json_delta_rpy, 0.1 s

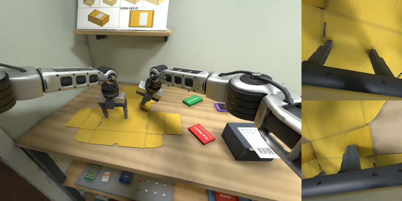R 639 38 841, 34 34 -88, -9 -91 -39, 0. L 566 165 815, 4 0 -100, -6 -100 0, 84. Base. Head 0 34. Camera 126 0 1197, 83 0 -56, 0 -100 0

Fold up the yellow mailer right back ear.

{"right": {"position": {"x": -0.6, "y": 2.1, "z": -3.5}}}
